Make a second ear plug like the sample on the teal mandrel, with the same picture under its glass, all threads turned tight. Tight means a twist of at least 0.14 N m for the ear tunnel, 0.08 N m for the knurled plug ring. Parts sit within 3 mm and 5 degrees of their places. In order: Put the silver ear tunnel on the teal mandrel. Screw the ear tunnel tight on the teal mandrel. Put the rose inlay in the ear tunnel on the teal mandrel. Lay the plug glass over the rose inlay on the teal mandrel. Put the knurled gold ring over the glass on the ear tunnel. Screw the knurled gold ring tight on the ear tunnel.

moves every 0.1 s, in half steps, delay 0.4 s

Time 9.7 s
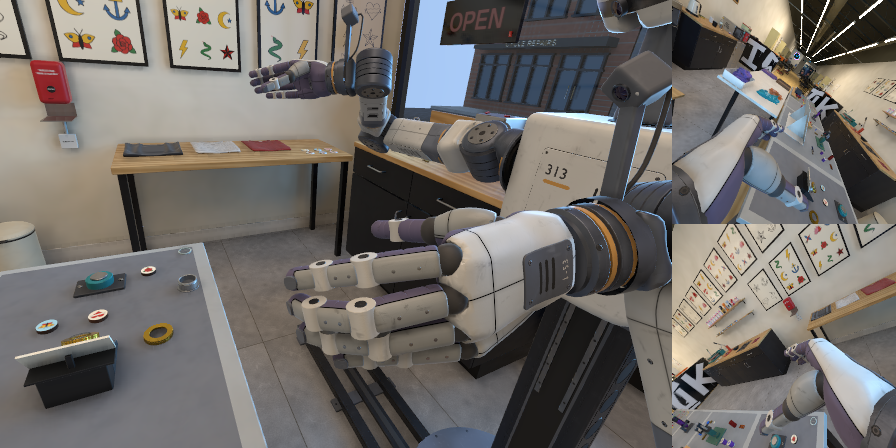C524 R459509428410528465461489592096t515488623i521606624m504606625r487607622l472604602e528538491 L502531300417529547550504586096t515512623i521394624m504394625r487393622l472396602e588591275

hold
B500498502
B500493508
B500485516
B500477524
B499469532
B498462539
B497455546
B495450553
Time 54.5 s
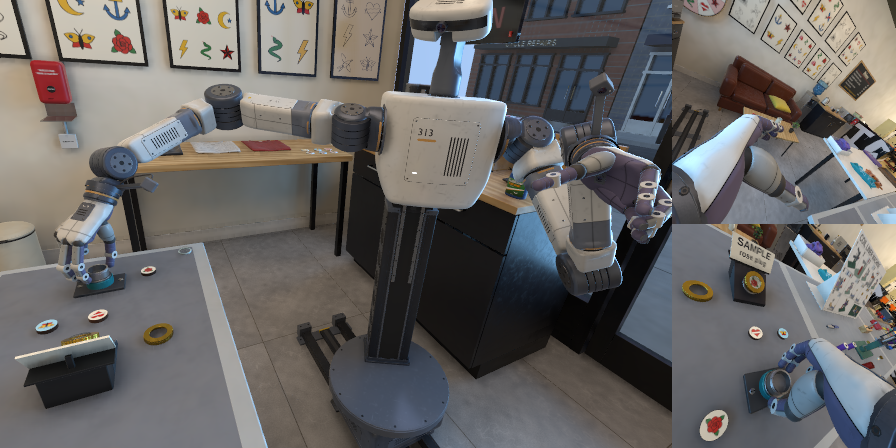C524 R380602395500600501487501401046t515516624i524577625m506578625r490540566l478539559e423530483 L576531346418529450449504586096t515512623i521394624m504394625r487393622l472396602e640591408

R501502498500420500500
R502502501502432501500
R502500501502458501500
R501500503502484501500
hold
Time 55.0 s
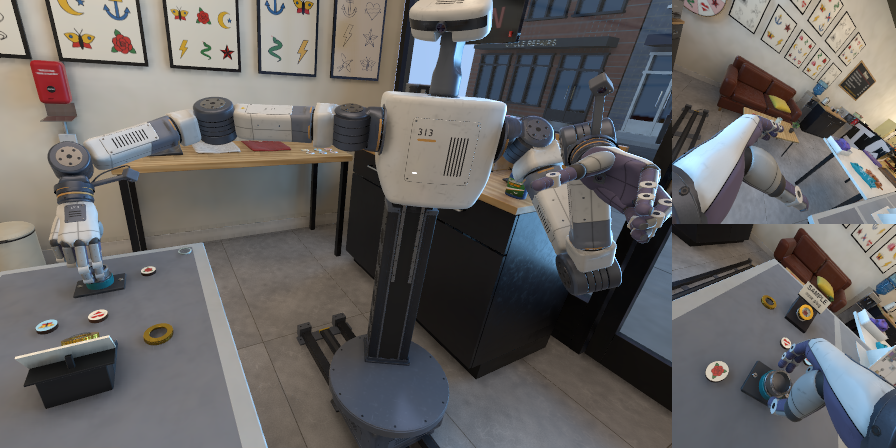C524 R380602394500600499559499419046t515516624i524577625m506578625r490540566l478539559e422537461 L576531346418529450449504586096t515512623i521394624m504394625r487393622l472396602e640591408

hold
R500502500t500501500
Rt500505500i500496500m500496500
hold
R500500500500502500500t500505500i500496500m500496500
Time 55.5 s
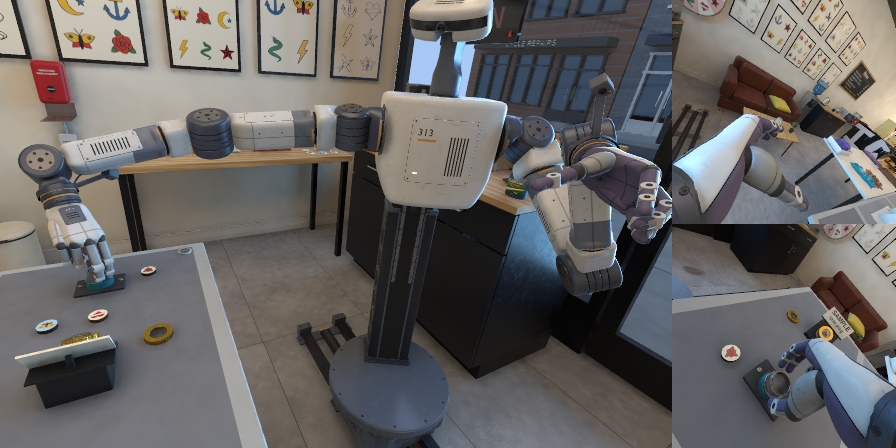C524 R380602395500600500577500437046t515516624i524577625m506578625r490540566l478539559e424540451 L576531346418528450449504586096t515512623i521394624m504394625r487393622l472396602e640591408

Rt500499500i500496500m500496500
Rt500499500i500496501m500496501
R500500500500506500500i500496501m500496501
R500500500500532500500i500495500m500495500
R499500502500560500500i500493500m500494500
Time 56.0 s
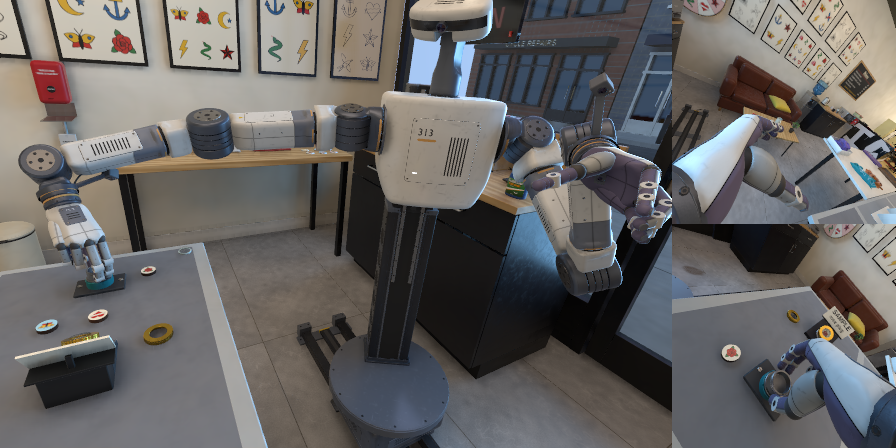C524 R380602395500600500577500436038t515520625i524573625m506573625r490540566l478539559e424540451 L576531346418529450449504586096t515512623i521394624m504394625r487393622l472396602e640591408

R499498504500580500500i500498500m501494500
R497498503500594500500t501507499i499496499m500497498
R497502503499598502500t501515497i499493497m500493496r500500497l501500498
R497502503497590501500t502521495i498489497m499489495e507472579
R497500503497582501500i498489497r500500497l501501497
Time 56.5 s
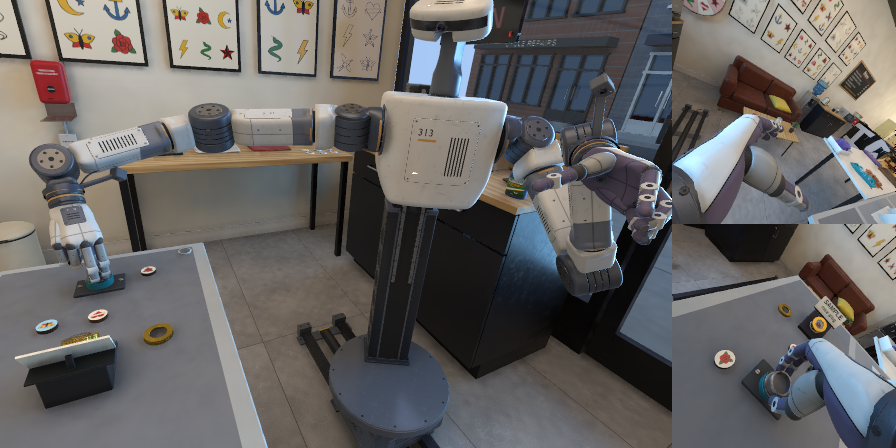C524 R380602394500600501556500417034t515519625i524567626m506568626r490540566l478539559e422535468 L576531346418528450449504586096t515512623i521394624m504394625r487393622l472396602e640591408

R497500501498574499500m500487495r500500497
R497498501500568500500l501500498
R499498502500562500500r500500497l500500498
R499498502500558500500
R499500502500560500500t502518496r500501497l500500498
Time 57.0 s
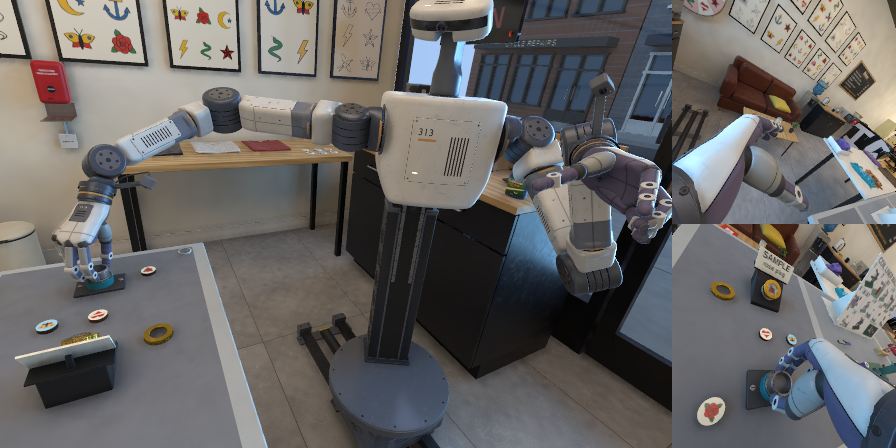C524 R380603394500600500482500402031t515522624i524567626m506569626r490540563l479540557e423528485 L576531346418528450449504586096t515512623i521394624m504394625r487393622l472396602e640591408

R499500502500566500500
R499498502500570500500r500501498l500501498
R499498502502578501500
R499500502502594501500
R501498503500606500500r500501499l500501499
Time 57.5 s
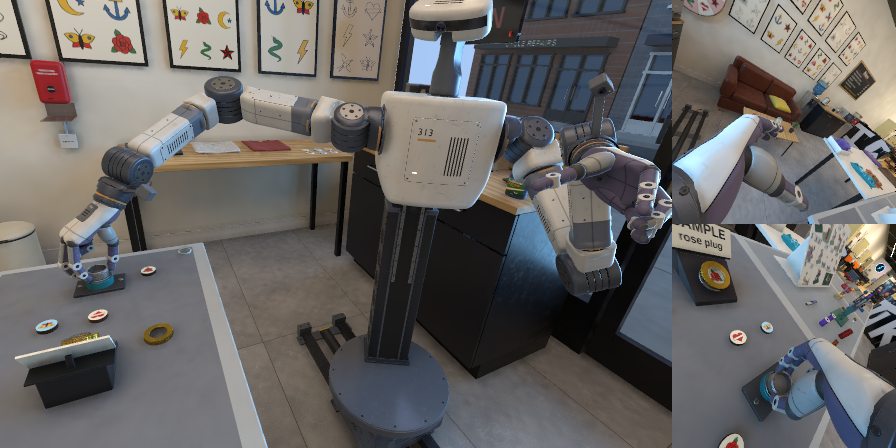C524 R380603394501600500433500425031t514522624i524567626m507569626r490541559l479540554e423523485 L576531346418529450449504586096t515512623i521394624m504394625r487393622l472396602e640591408

R501498503500610500500
R500498500500608500500
R502498501500608500500
R502500501501608498500
R502500501501610498500m499490497r499501499
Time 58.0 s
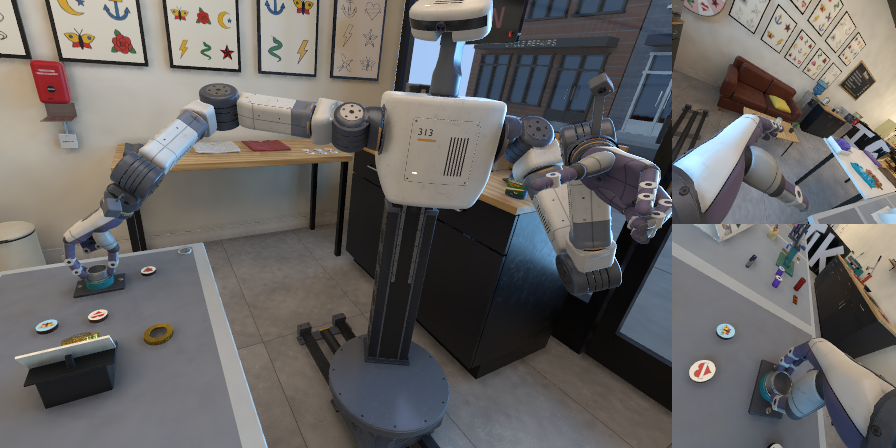C524 R380603395500600499400500495031t515522624i524567626m507569626r490542557l478541552e422531473 L576531346418529450449504586096t515512623i521394624m504394625r487393622l472396602e640591408

R502500501503608499500e525536398
R504500500503610499500
R504500500500586500500t506520495
R506500500500544500500
Rt509519496m499488496
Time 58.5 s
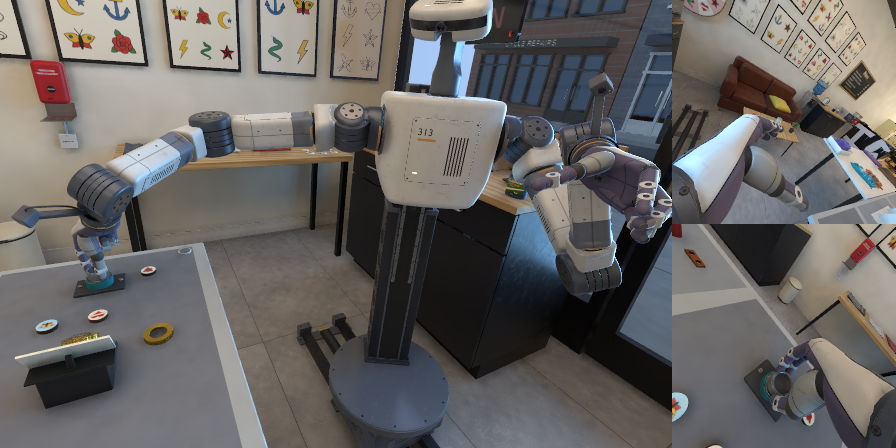C524 R379603395500600499439501579030t512522624i524566626m506568626r490543556l478542551e425544450 L576531346418529450449504586096t515512623i521394624m504394625r487393622l472396602e640591408

hold
Rt510519496
Rt510523494i497488496m499488495
Rt510529491i497485495m499485494
R503500499498506499500t511530491i497484495
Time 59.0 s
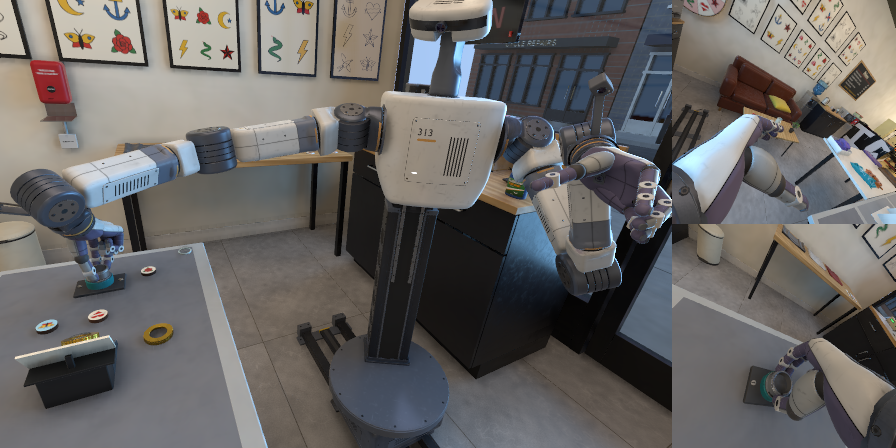C524 R380602395499600500483500599030t511522624i525566626m506568626r490543556l478542551e429547439 L576531346418529450449504586096t515512623i521394624m504394625r487393622l472396602e640591408

R503500499499526497500i497484494e512496468
R503500499499544497500t511530490e522488446
R503500499500536500500
Rt514530490
hold
Rt516529490i495483494m500485494
hold
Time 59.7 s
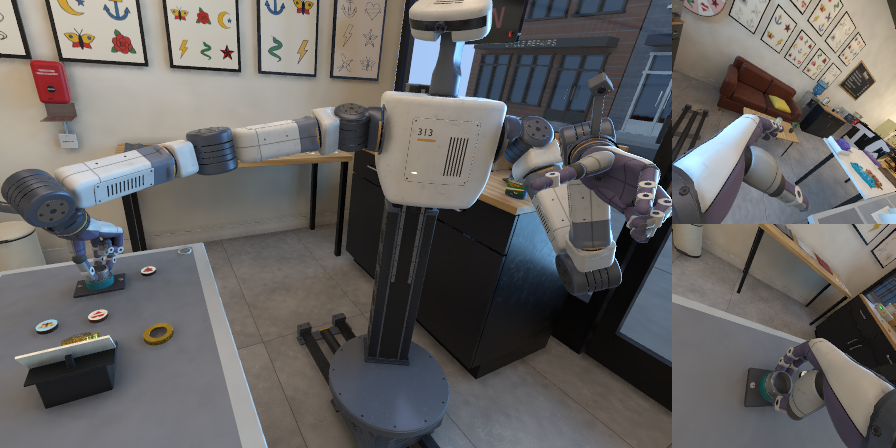C524 R380603395500600500502500600028t509523624i525566625m505567626r490543556l478542551e432545432 L576531346418529450449504586096t515512623i521394624m504394625r487393622l472396602e640591408

Rt509515497i497491498m500492498
Rt500501500i501500500m499500500
R499500497498500499500t499498500i501501500m500503500
Rt500496500i501503500m500505500
R499500497500488500500t502492500i500509500m500510500r500499502l500499501
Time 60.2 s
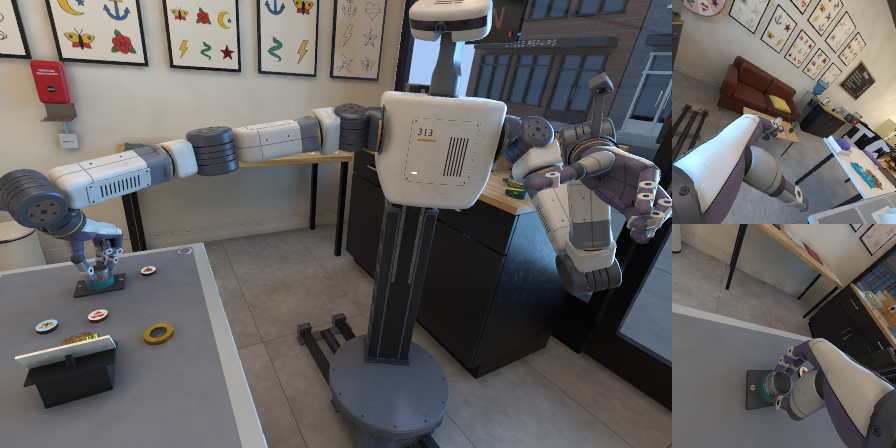C524 R380603395500600500505500600029t509523623i524567625m506567625r490543556l478542551e432545431 L576531346418529450449504586096t515512623i521394624m504394625r487393622l472396602e640591408

R500498500500466500500t504494500i499510499m501508499r501497503l501498505
R499496502500450500500t505497501i498506500r500498506l500499503
R500494504500442500500t504500501i498501500m501501500r500499504l501498503
R499490502500446500500t503501500l501498503
R500482500500452500500m500499500r500500502
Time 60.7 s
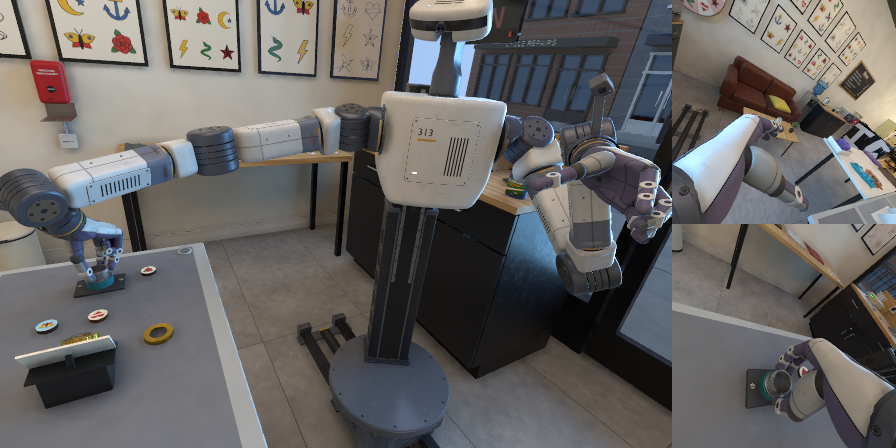C524 R380602395500600500499500600043t509517624i526574626m505575626r490542557l478541552e430545435 L576531346418529450449504586096t515512623i521394624m504394625r487393622l472396602e640591408

R501474498500458500500t501501500r500500502
R500468500500460500500r500500502l500500501
R500472500498468499500r500500502l500500501
R500484500r500500502l500501501
R500496500500496500500r500500502
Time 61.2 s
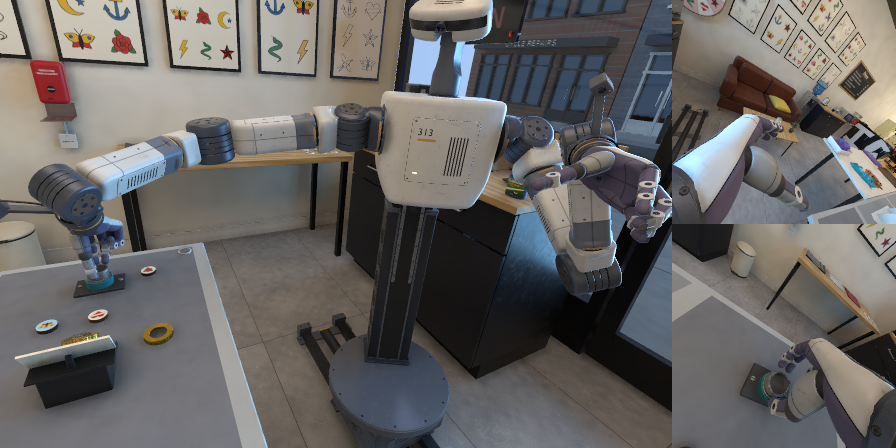C524 R380599395500600500454500589046t515516624i524577625m506578625r490540563l479538557e425542448 L576531346418529450449504586096t515512623i521394624m504394625r487393622l472396602e640591408

Rl500501501
hold
hold
Rt500497501i499504501m500496498
Rt500488501i497514501m499480488l501500500
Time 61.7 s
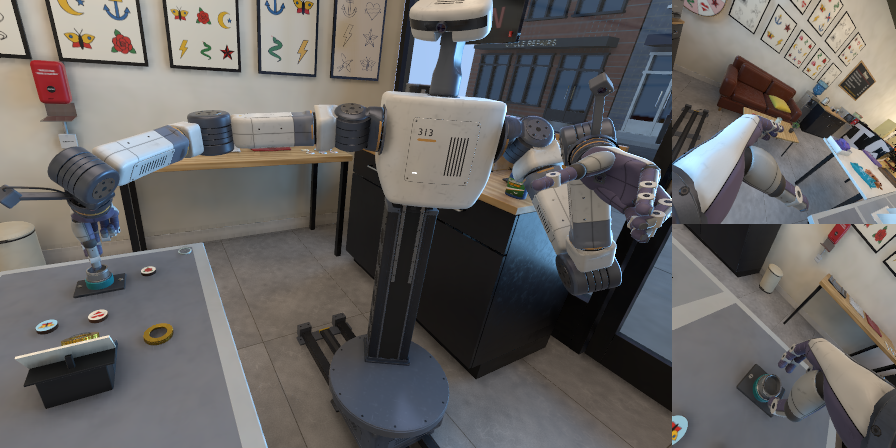C524 R380595395500600500439500579046t515516624i524577625m506577625r490540566l478539559e424540453 L576531346418529450449504586096t515512623i521394624m504394625r487393622l472396602e640591408

Rt500479500i495522500m499472472
Rt500477498i494522497m500474459
Rt500483498i494513497m501488465
Rm501496484
Rm500499494
